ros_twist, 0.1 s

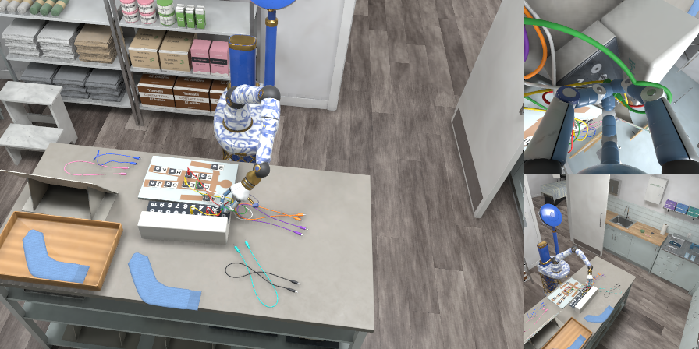R 644 26 95, 41 -60 -69, 44 -53 73, 1, tips 0 -6 143, 9 1 144, -10 0 144. Base. Camera 1857 306 1796, -64 -6 -76, -11 99 1

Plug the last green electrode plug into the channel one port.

twist: {linear: {x: -0.001, y: 0.001, z: -0.016}, angular: {x: 0.17, y: 0.01, z: -0.08}}
gripper: {position: 0.018}
thumb: {thumb_x: 0.000, thumb_y: 0.000, thumb_z: 0.000}
index: {index_x: 0.000, index_y: 0.000, index_z: 0.000}
middle: {middle_x: 0.000, middle_y: 0.000, middle_z: 0.000}
cmd_vel: {linear: {x: 0.000, y: 0.000}, angular: {z: 0.00}}
